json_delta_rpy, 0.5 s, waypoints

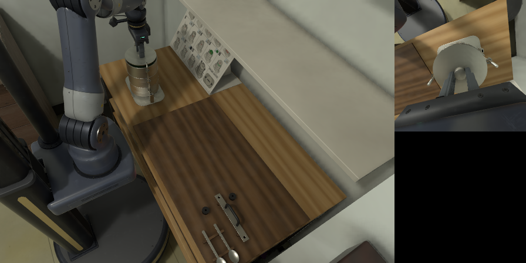R 371 318 206, 0 1 -100, 8 100 1, 27. Base. Camera 69 -564 907, 35 48 -80, 86 -51 7

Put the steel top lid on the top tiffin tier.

{"arm": {"position": {"x": 0.3, "y": -0.4, "z": -11.1}, "grip": 0.01}}
